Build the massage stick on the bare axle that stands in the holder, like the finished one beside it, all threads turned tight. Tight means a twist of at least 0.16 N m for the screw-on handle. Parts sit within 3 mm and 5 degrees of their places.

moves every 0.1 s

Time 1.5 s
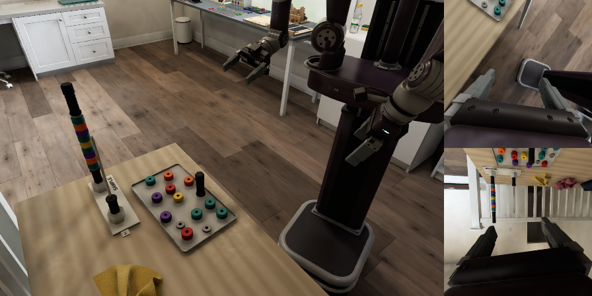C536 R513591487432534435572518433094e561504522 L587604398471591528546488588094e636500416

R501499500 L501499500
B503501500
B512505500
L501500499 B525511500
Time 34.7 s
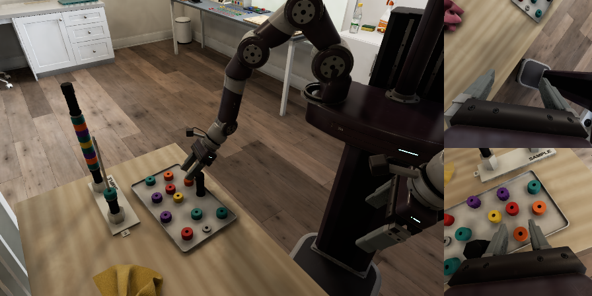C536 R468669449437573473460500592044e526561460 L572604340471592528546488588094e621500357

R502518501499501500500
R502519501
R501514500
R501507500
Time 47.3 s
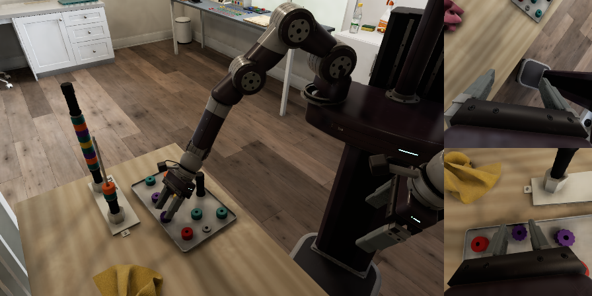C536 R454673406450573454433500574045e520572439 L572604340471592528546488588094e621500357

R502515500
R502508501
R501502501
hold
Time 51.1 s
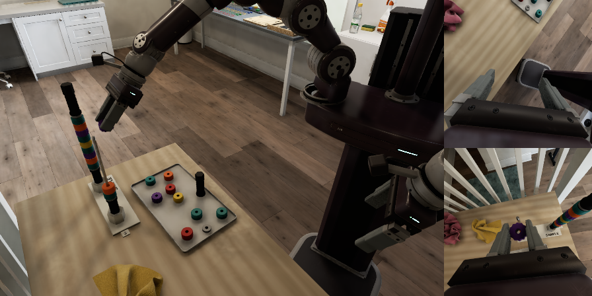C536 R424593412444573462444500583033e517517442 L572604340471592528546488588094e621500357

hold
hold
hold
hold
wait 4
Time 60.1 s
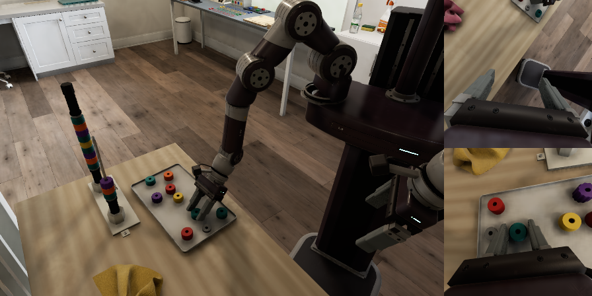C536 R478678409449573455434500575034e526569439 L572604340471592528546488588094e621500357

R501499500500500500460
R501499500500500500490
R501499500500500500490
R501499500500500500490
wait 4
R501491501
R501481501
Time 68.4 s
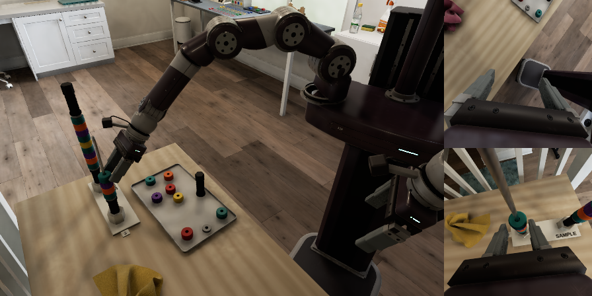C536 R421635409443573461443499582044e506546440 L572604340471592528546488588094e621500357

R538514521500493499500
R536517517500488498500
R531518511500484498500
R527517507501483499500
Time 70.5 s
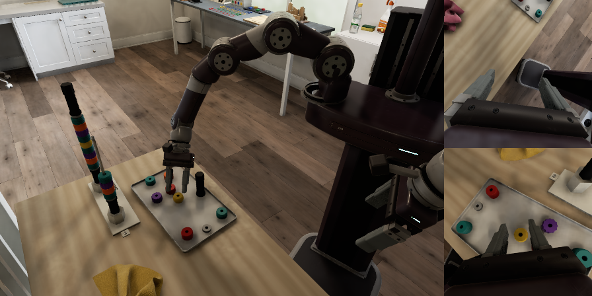C536 R463668426491578438401500515044e506565458 L572604340471592528546488588094e621500357

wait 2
R501506500
R501513500
R501518500
R502520500500501500500
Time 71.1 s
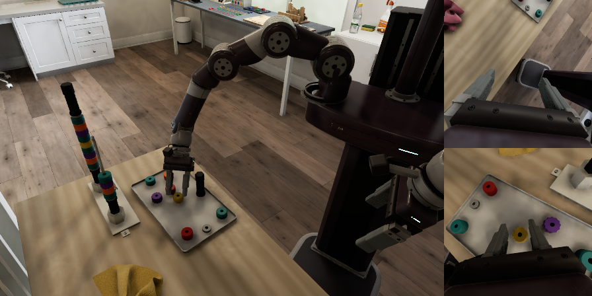C536 R463673426491578438401500514044e506571458 L572604340471592528546488588094e621500357

R502515501
R501508501
R501502500
hold
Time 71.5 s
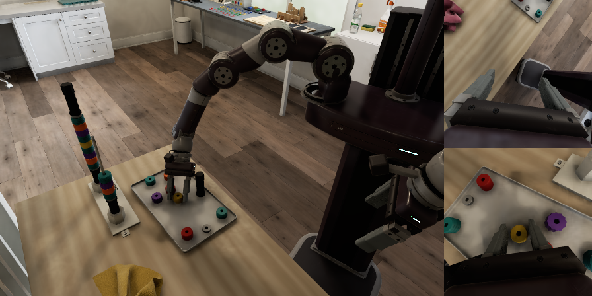C536 R463678426491578438401500515044e506575458 L572604340471592528546488588094e621500357

hold
R501499500500500500460
R501499500500500500460
R501499500500500500464
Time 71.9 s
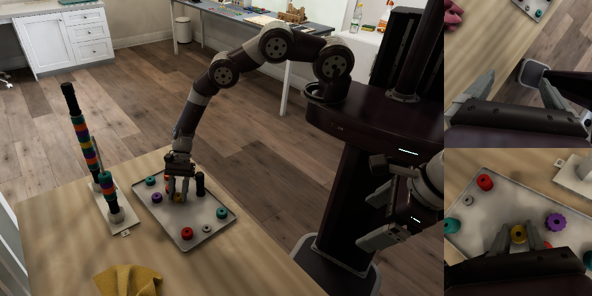C536 R463678426491578438401500515035e506575458 L572604340471592528546488588094e621500357

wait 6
R500499500
hold
hold
hold
R501491500
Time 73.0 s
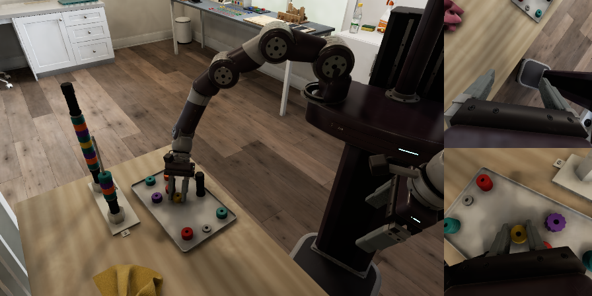C536 R463678426491578438401501515035e506576458 L572604340471592528546488588094e621500357

R501480500
R499466500500501500500
R497455499500503500500
R491449496500507500500
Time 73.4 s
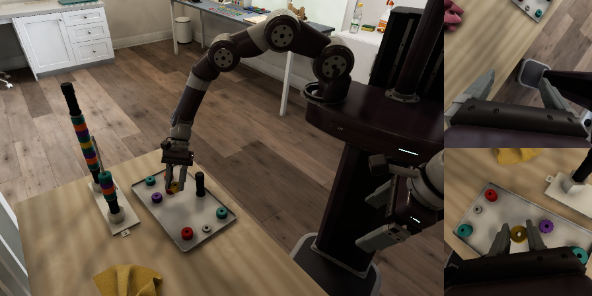C536 R461662426488578439402500519035e506563457 L572604340471592528546488588094e621500357

R485447494500512500500
R481448493500515499500
R479449493500517500500
R479450493500517500500
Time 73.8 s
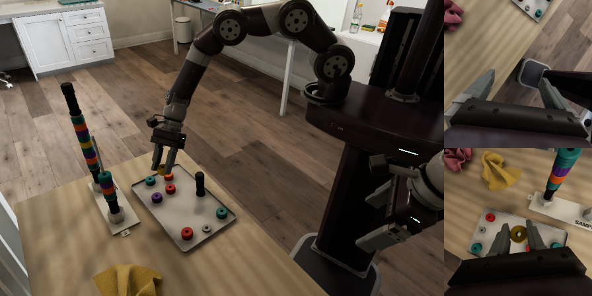C536 R453640423474578443409500542035e509543454 L572604340471592528546488588094e621500357

R479450493500517500500
R479450493500517500500
R479450493500517500500
R479449493500517500500
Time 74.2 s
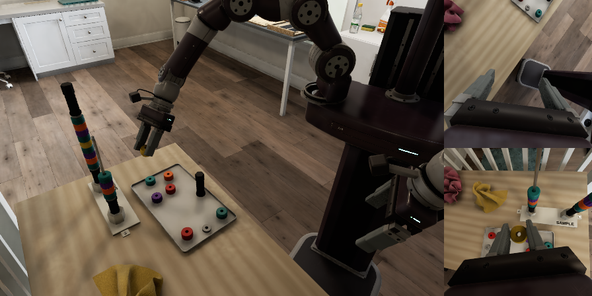C536 R443619419460578452423500564035e515527449 L572604340471592528546488588094e621500357

R479450493501516500500
R477450493501516500500
R476454492500516500500
R473463489500512501500
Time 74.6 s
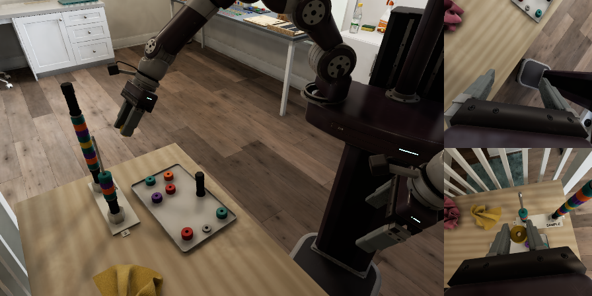C536 R433599416450578463440500580035e519516444 L572604340471592528546488588094e621500357

R471474486500508501500
R477486488
R486493492
R493496496
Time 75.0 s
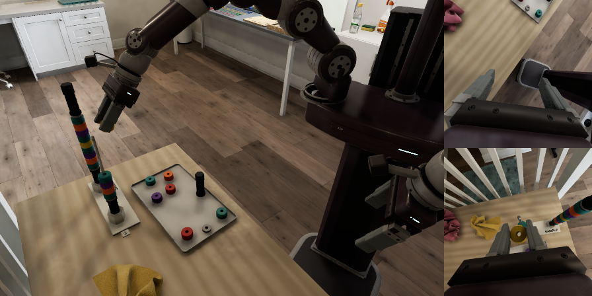C536 R424594411448578465444500583035e515517440 L572604340471592528546488588094e621500357

R498497498
hold
R501499500
hold
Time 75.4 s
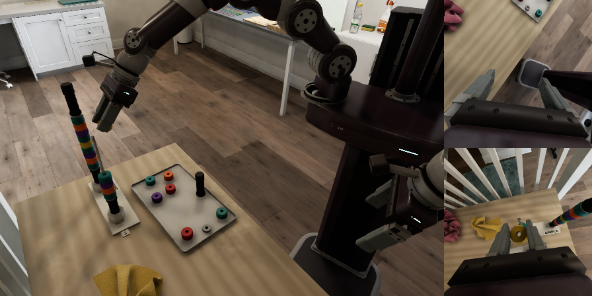C536 R423593411448578465444500583035e515518440 L572604340471592528546488588094e621500357

hold
hold
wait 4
R503498501
hold
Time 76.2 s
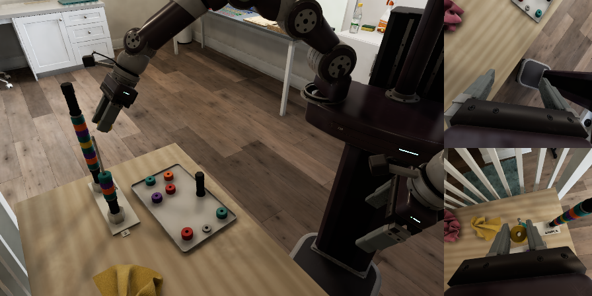C536 R423593411448578465444500583035e515518440 L572604340471592528546488588094e621500357

hold
hold
hold
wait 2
R495499496500500499500
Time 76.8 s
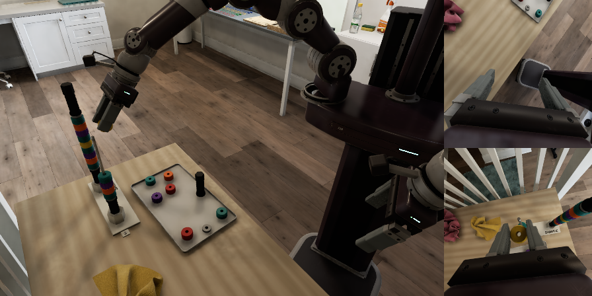C536 R423593411448578465444500583035e515518440 L572604340471592528546488588094e621500357

R487500492501500498500
R483500489502500498500
R484500489502500499500
R490501493501500499500
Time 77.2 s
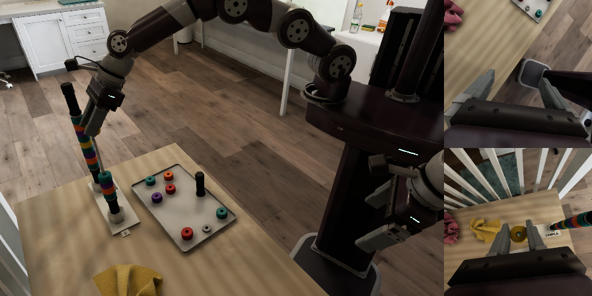C536 R416594407451581467444500583035e510525437 L572604340471592528546488588094e621500357

R496502497501500498500
R500502500501500498500
R501502500501500499500
R501502500
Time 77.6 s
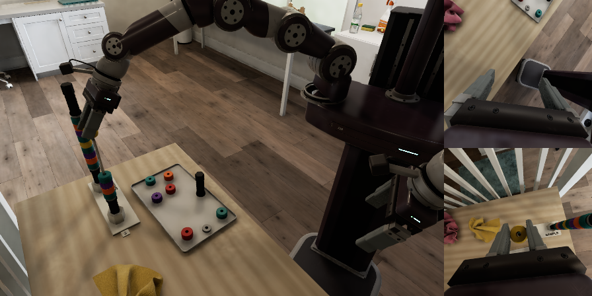C536 R415595406453582468444500583035e508529436 L572604340471592528546488588094e621500357

R502503500501500500500
R502504500
R501505499500500500500
R501506500
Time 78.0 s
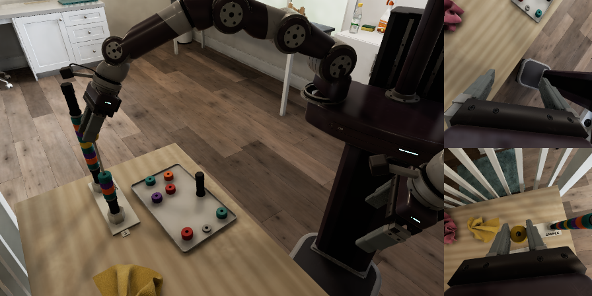C536 R415598406453583469444500583035e507530436 L572604340471592528546488588094e621500357

R501506500
R501503500
hold
hold
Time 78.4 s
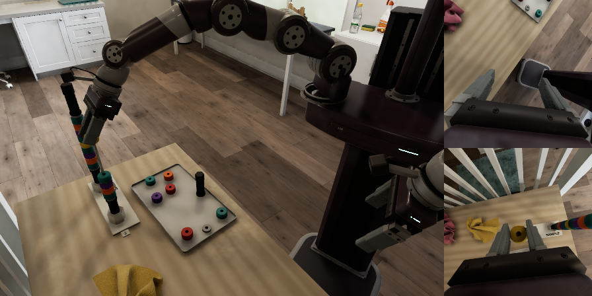C536 R414600406453583469444499583035e507532436 L572604340471592528546488588094e621500357

R503503500497500503500
R504510501495500506500
R504523503497500505500
R504534502499500502500
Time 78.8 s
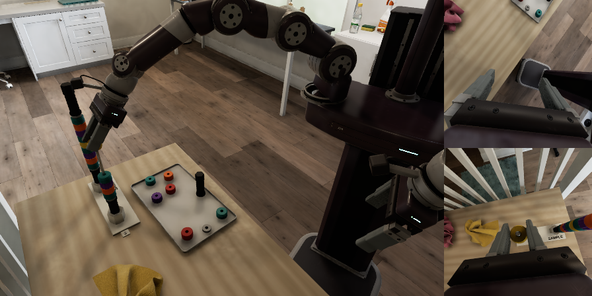C536 R415607406449578465443500582035e507531437 L572604340471592528546488588094e621500357

R504542501
R503542500
R503536500
R503528500
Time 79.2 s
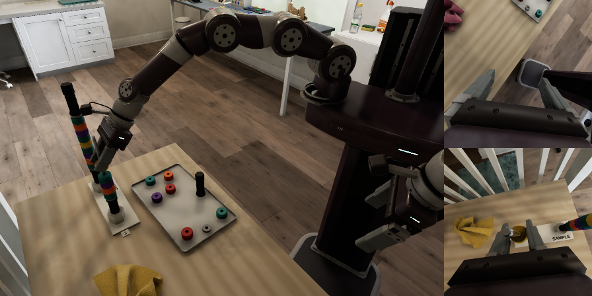C536 R415624406448578465443500582035e504542436 L572604340471592528546488588094e621500357

R504517500
R503508500500500500510
R503503500
hold
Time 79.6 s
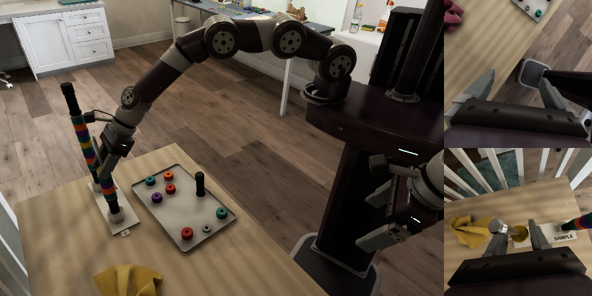C536 R415628406448578465443500582045e503546436 L572604340471592528546488588094e621500357

hold
hold
hold
R509501505
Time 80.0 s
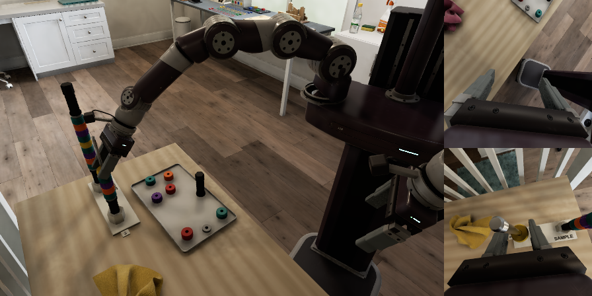C536 R416628406448578465443500582045e503546436 L572604340471592528546488588094e621500357

R518504511
R529509518
R539513521
R547516517500498500500
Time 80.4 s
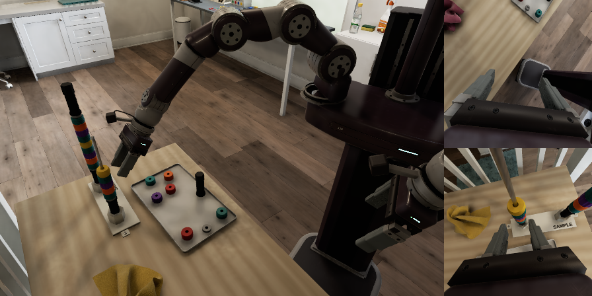C536 R426632413448578465444500583045e508542440 L572604340471592528546488588094e621500357

R552519509500496500500
R553520501500495500500
R553520496500495500500
R553519495500494499500
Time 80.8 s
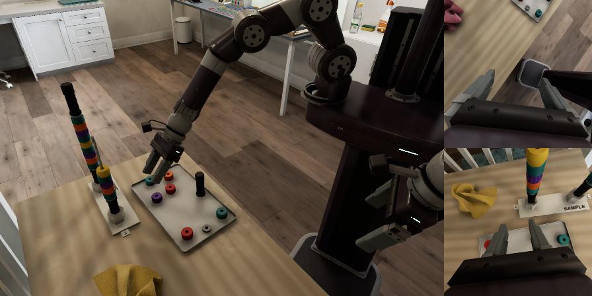C536 R451642414450578461438499578045e521544442 L572604340471592528546488588094e621500357

R554519495500494499500
R554520494499494500500e524506500
R554520494499494500500e517503499 Le499500499
R553520495500494500500e513503498
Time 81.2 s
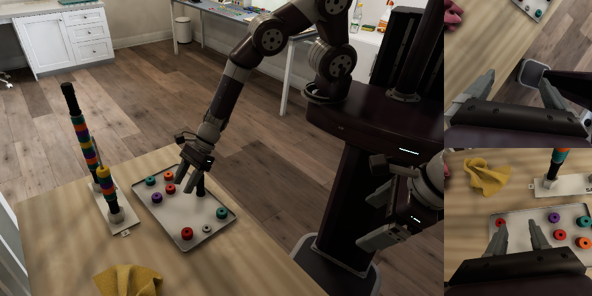C536 R473651412454577457431500573045e532546442 L572604340471592528546488588094e620499357

R553519495500494500500e509503498 Le499501499
R553519495500494500500e504504497 Le500501500
R550520496500494500500e500508496
R539522497500495499500e494513495
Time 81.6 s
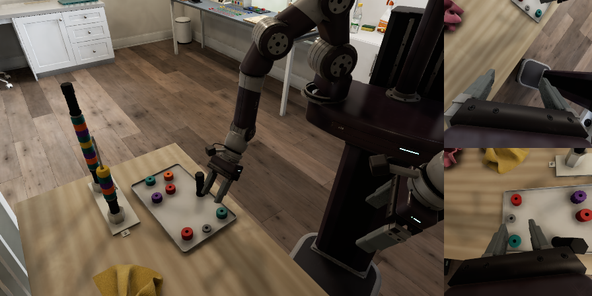C536 R494660410458578453426500567045e535548441 L572604340471592528546488588094e620499357

R526523498500497499500e488518495
R514519499500498500500e488517497
R505511500e491511499
R502504501e493505500
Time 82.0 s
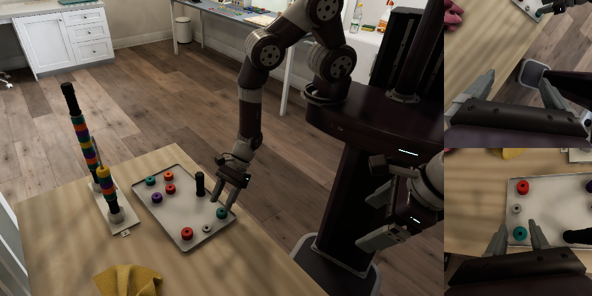C536 R499668409459578452424500565045e531554439 L572604340471592528546488588094e621500357

R501500501
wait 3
R501499500
hold
R500500500
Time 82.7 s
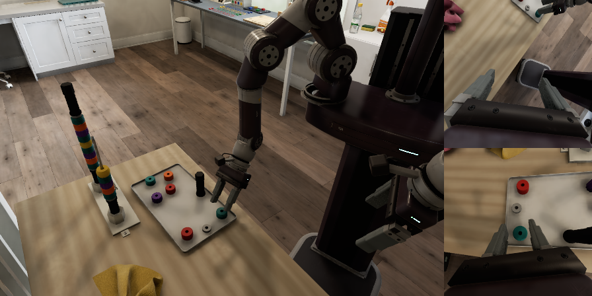C536 R499668410459578452424500565045e530555439 L572604340471592528546488588094e621500357

hold
hold
hold
R501506500e493507499
R501513500e490514498 Le501500501
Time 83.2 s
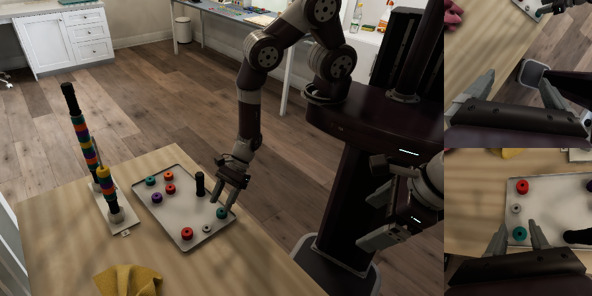C536 R499669409459578452424500565045e529556438 L572604340471591528546488588094e621500357

R502518500e492519499 Le500499500
R502519501
R502515501
R501508501
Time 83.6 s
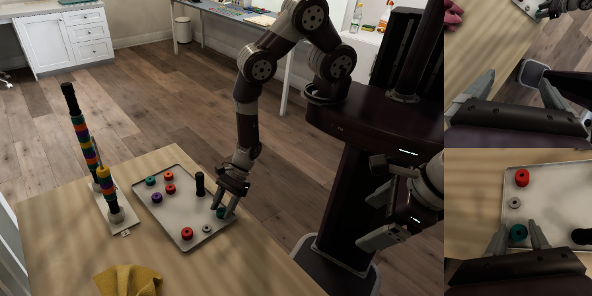C536 R499677409459578452424500565045e526564438 L572604340471592528546488588094e621500357

R501502500
hold
R501499500
R501499500500500500460
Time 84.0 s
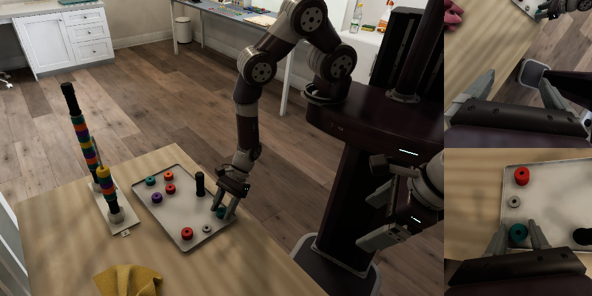C536 R499678409459578452424500565045e526565438 L572604340471592528546488588094e621500357

R501499500500500500460
R501499501500500500465
hold
hold
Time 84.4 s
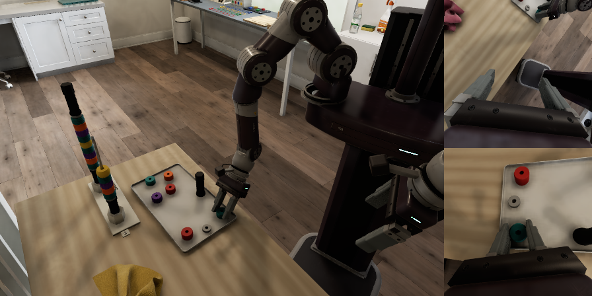C536 R499678410459578452424500565035e526565438 L572604340471592528546488588094e621500357

hold
R501491500
R500481500
R498468500
R494457500
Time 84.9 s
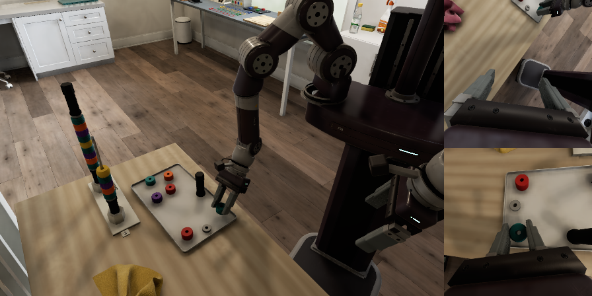C536 R499671410459578453424500565035e527557438 L572604340471592528546488588094e621500357

R484454501499502500500
R474457502499503500500
R466460502500504500500
R463460502500505500500
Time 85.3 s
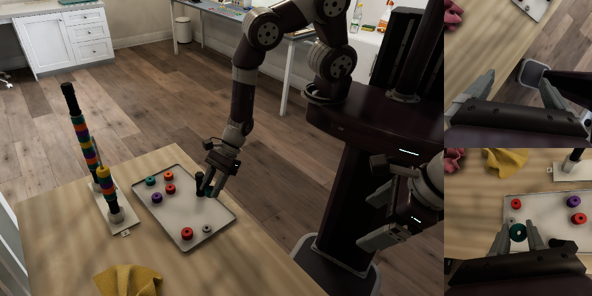C536 R489652410457578454427500568035e528540440 L572604340471592528546488588094e621500357

R463460502500505500500
R463460502500504500500
R464461503500504500500
R464461503500504500500
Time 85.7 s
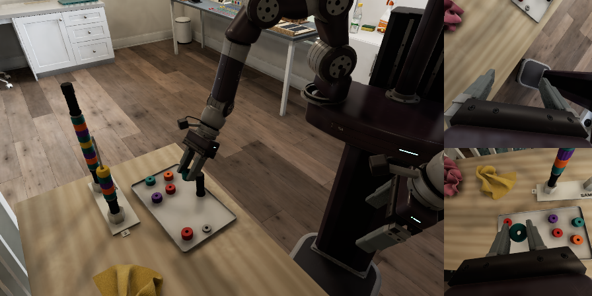C536 R473635411454578457432500573035e527528441 L572604340471592528546488588094e621500357

R463461502500505501500
R463460502500505501500
R465460502500504500500
R465460503500504500500
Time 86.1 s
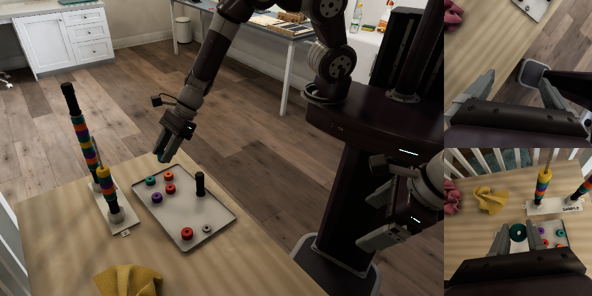C536 R459620412452578460436500577035e524517441 L572604340471592528546488588094e621500357

R464461503500505501500
R463461502499505501500
R461461501499504501500
R460464500500503501500
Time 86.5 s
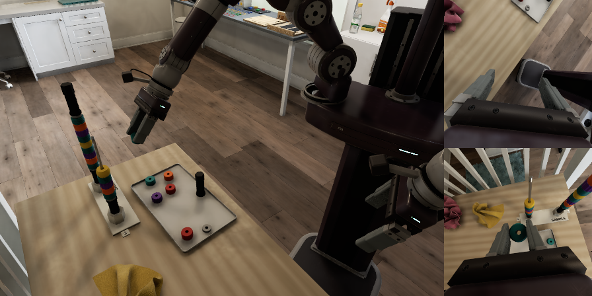C536 R441602413449578463442501581035e521511441 L572604340471592528546488588094e621500357

R462471499500503501500
R466480498
R476488498
R486494499
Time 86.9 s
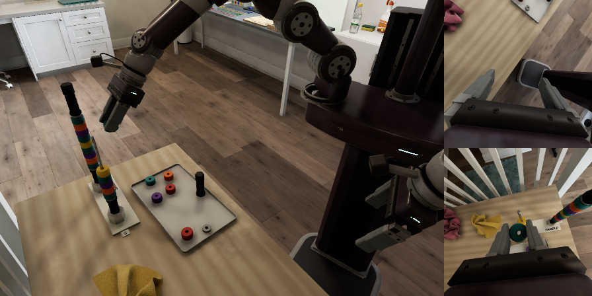C536 R427594413448578465444500583035e516515441 L572604340471592528546488588094e621500357

R493496499
R497497499
hold
hold
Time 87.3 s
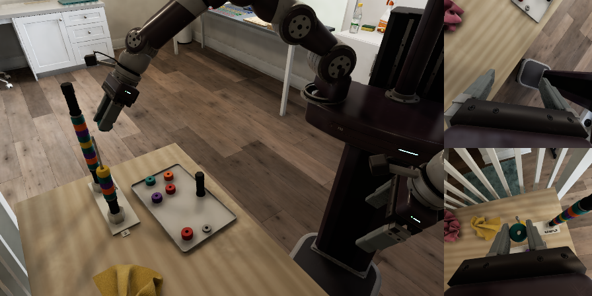C536 R423593412448578465444500583035e514517441 L572604340471592528546488588094e621500357

hold
hold
R502498500
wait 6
R495499496500500499500
R488499491501500499500
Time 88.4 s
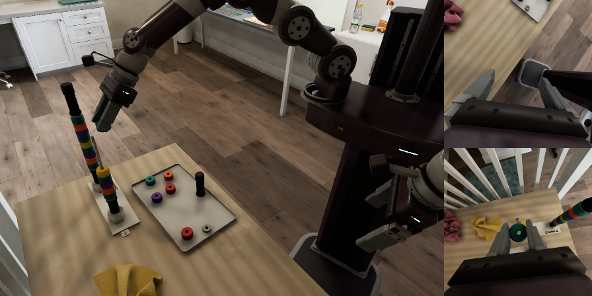C536 R422593411449578465444501583035e514518440 L572604340471592528546488588094e621500357

R484500488501500499500
R484501488501500498500
R490501492502500498500
R496501496502500498500
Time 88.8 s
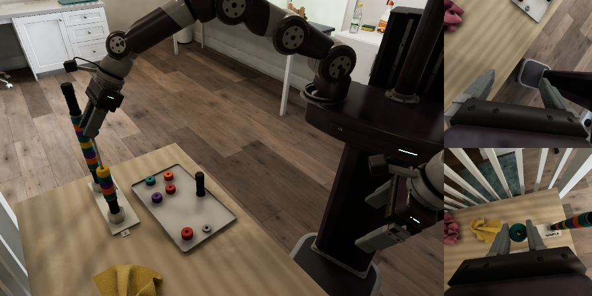C536 R416595407452581467444500583035e509526437 L572604340471592528546488588094e621500357

R500501499501500498500
R502502501501500499500
R502502501
R502504500
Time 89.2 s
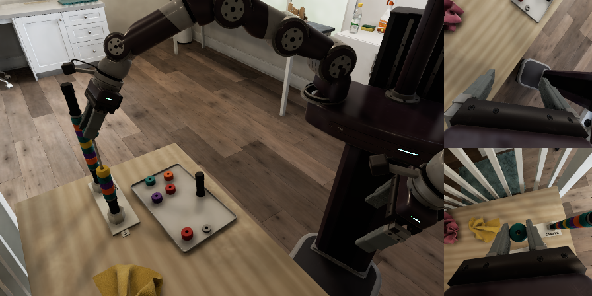C536 R415596407453582468444500583035e508528437 L572604340471592528546488588094e621500357

R501505499
R500505499
R500506500
R501506500
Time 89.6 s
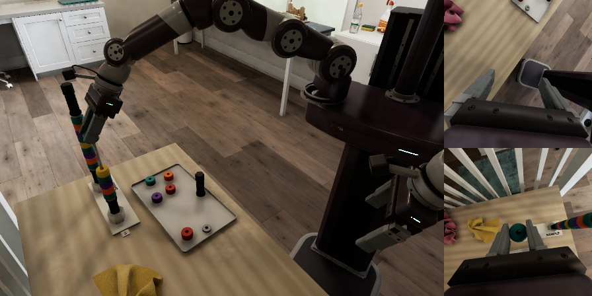C536 R415599406453582468444500583035e507530436 L572604340471592528546488588094e621500357

hold
R502500500
hold
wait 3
R502497501
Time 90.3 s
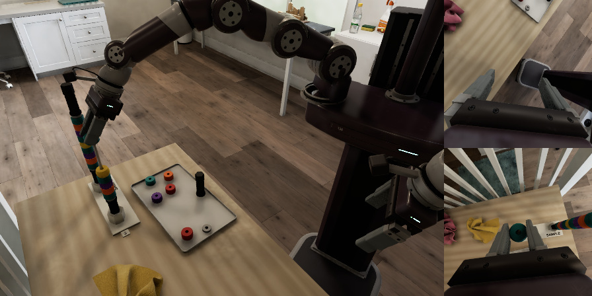C536 R415600406453582468444500583035e507530436 L572604340471592528546488588094e621500357

hold
R502498500
hold
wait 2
R503502500498500503500
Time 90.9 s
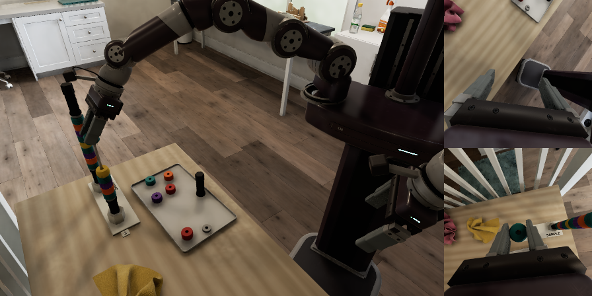C536 R415600406453582468444500583035e507530436 L572604340471592528546488588094e621500357

R504507501497500505500
R504518502497500504500
R504528502498500503500
R504535501
